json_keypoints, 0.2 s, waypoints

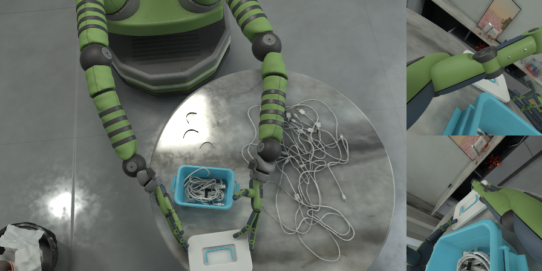R 952 94 526, 18 96 -23, 97 -21 -14, 32, tips 63 122 85, 27 162 112, 2 177 115. L 981 181 513, 33 -85 -42, -92 -39 7, 107, tips 144 -20 46, 23 -111 144, 10 -172 122. Camera 1185 122 1777, -36 1 -93, 9 100 -3
{"right": {"points": [930.6, -21.0, 553.9, 926.6, 99.4, 530.2, 977.0, 88.4, 522.8], "thumb": [62.5, 122.2, 84.9], "index": [27.5, 161.8, 112.0], "middle": [2.2, 176.7, 114.9]}, "left": {"points": [941.1, 282.5, 563.6, 922.9, 156.0, 518.0, 1038.9, 205.9, 509.0], "thumb": [144.2, -19.9, 45.6], "index": [23.0, -111.3, 143.5], "middle": [9.5, -171.7, 121.9]}}

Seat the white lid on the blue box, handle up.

{"right": {"points": [930.4, -18.0, 554.7, 925.0, 102.1, 531.5, 972.4, 93.1, 524.7], "thumb": [63.0, 121.9, 84.3], "index": [27.5, 161.9, 111.9], "middle": [6.2, 168.7, 123.9]}, "left": {"points": [941.2, 278.7, 564.6, 920.1, 152.6, 519.2, 1037.4, 200.0, 510.2], "thumb": [144.4, -19.7, 45.2], "index": [23.1, -110.6, 143.7], "middle": [12.5, -176.7, 114.9]}}
